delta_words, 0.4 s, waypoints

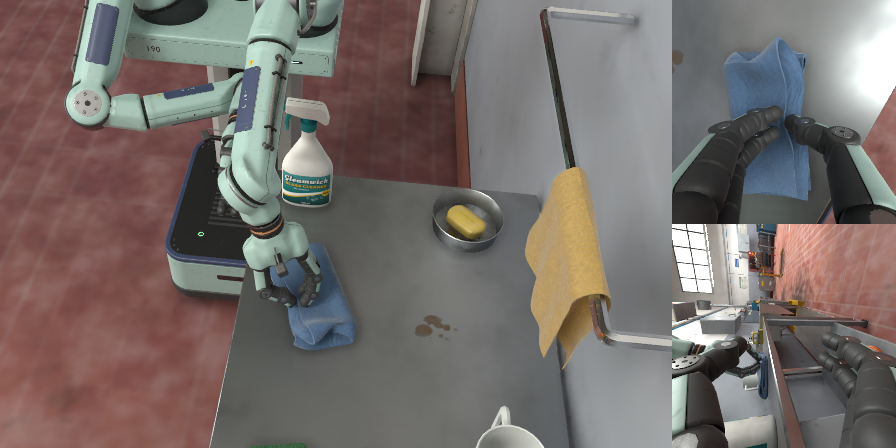R -178 1157 1045, -9 21 -97, 2 98 21, 96, tips 0 -60 177, 15 59 178, -15 59 178. L -18 1114 757, 28 95 -13, -92 23 -33, 3, tips 0 12 177, 15 -11 179, -15 -16 180. Camera 2033, 4 77 64, 100 -5 0

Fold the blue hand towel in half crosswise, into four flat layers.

R left 1 down 1 near 1 tipaway 0 open 1t500500500i500500500m500500500 L left 1 down 2 tipaway 0 close 3t500493498i500506499m500507498
